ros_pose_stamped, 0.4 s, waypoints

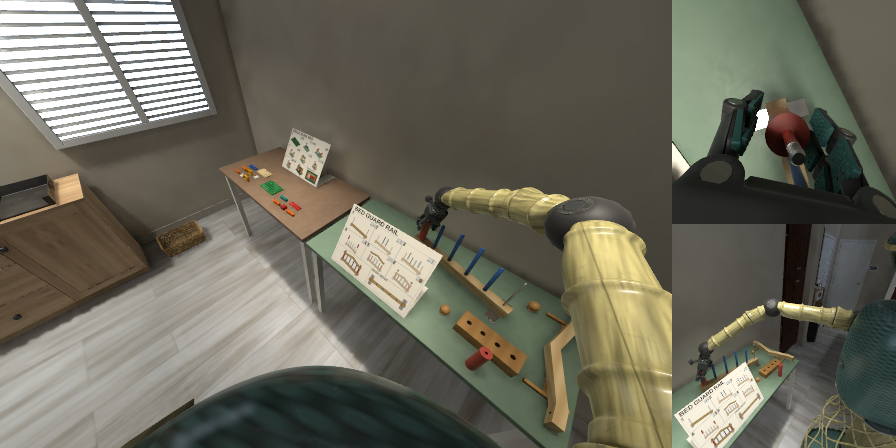R 1034 -107 134, 30 11 -95, 33 -94 0, 59. Base. Camera 129 29 883, 69 26 -68, 35 -94 0
pose: {position: {x: 1.0344, y: -0.1074, z: 0.1339}, orientation: {x: -0.973, y: -0.164, z: -0.159, w: 0.029}}
gripper: {position: 0.0585}
base: {forward: 0.0000, left: 0.0000, turn_left: 0.000}

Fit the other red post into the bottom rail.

pose: {position: {x: 0.9947, y: -0.1237, z: 0.2539}, orientation: {x: -0.967, y: -0.181, z: -0.176, w: 0.040}}
base: {forward: -0.0001, left: 0.0000, turn_left: 0.000}
